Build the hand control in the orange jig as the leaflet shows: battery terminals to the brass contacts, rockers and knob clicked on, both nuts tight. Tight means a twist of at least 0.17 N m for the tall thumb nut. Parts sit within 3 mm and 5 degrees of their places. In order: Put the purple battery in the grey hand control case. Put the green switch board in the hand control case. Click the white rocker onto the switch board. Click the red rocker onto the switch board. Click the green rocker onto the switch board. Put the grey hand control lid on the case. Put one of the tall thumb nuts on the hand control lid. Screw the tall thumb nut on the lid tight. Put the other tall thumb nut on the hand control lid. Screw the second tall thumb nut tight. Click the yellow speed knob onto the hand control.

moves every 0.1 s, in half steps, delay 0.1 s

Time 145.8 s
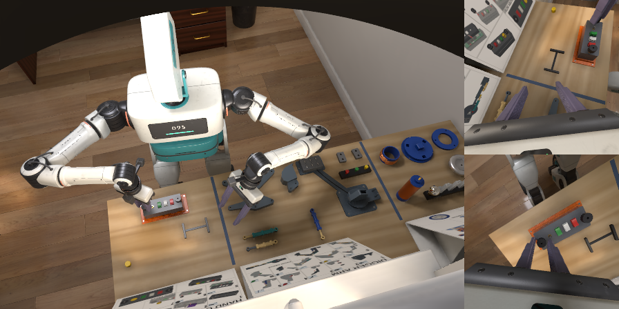C559 R414810378500600500597500477031e339752386 L493804367461587469438500579075e576774430

R501500498500394500500e503500499
R500500500499394502500
R500500500499394502500
R500500500500394500500
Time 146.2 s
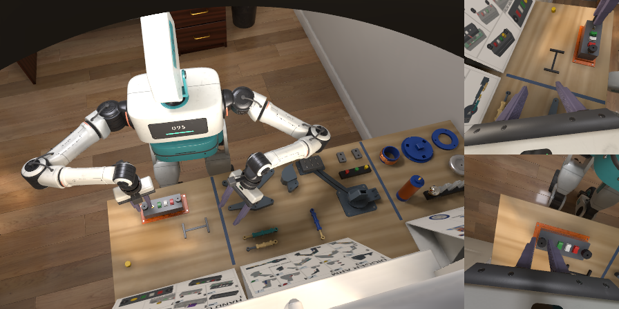C559 R414810378500600500584500554031e340753385 L493804367461587469438500579075e576774430

R500500500500394500500
R500500500500402500500
R500502500500438500500
R500500500500478500500
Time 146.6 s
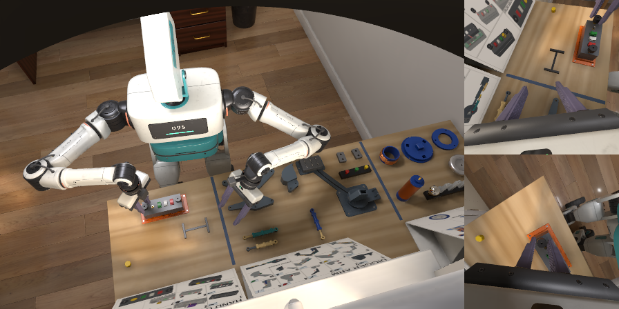C559 R414810378500600500533500595031e340755385 L493804367461587469438500579075e576774430

hold
hold
R500500500500514500485
R500500500500534500500e502490501
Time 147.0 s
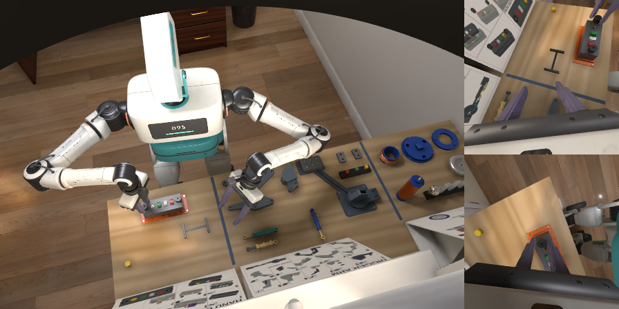C559 R414810378500600500535500594031e340755385 L493804367461587469438500579075e576774430

R500500500500564500500
R500500500500592500500
R500500500500604500500
R500500500500606500500e502490501
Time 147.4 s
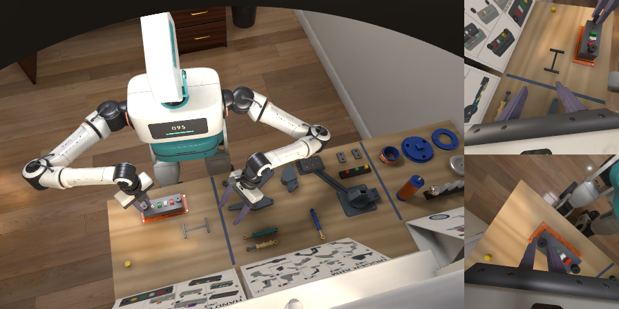C559 R414810378500600500583500556024e340754385 L493804367461587469438500579075e576774430

R500500500500606500500
R500500500500606500500
R498500499500606500500
R498500499500606500500e497488503
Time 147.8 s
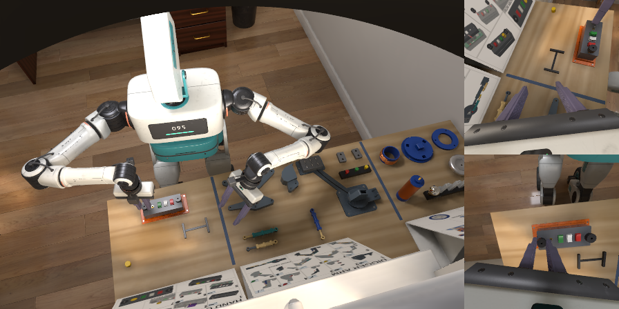C559 R414810378500600500598500480024e340752385 L493804367461587469438500579075e576774429

R498500499500606500500
R500500500500606500500
R500500500500608500500
R498500499500608500500
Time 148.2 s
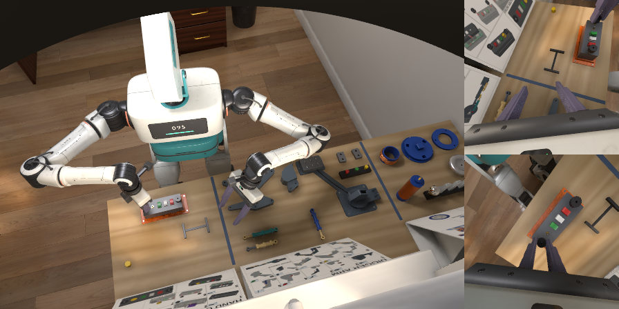C559 R414810378500600500553500415024e340750386 L493804367461587469438500579075e576774430

R498500499500606500500e501488503
R498500499500606500500
R498500499500606500500
R498500499500606500500
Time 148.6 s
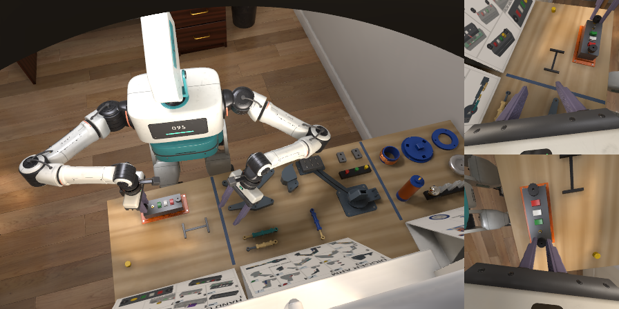C559 R414810378500600500476500403024e339749386 L493804367461587469438500579075e576774430

R500500500499606502500e500488500
R500500500499606502500
R498500499500606500500
R498500499500606500500
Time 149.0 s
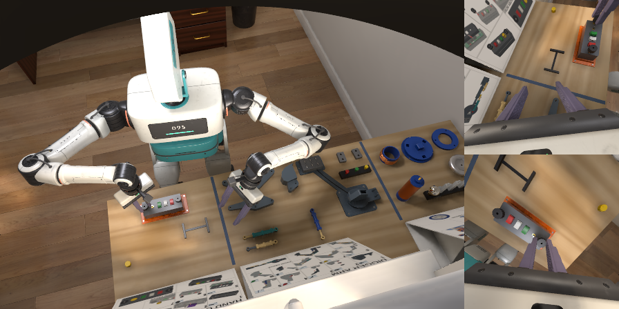C559 R414810378500600500413500450024e339747386 L493804367461587469438500579075e576774430

R500500500500606500500e501486503
R500500500499606502500
R500500500499606502500
R500500500500608500500
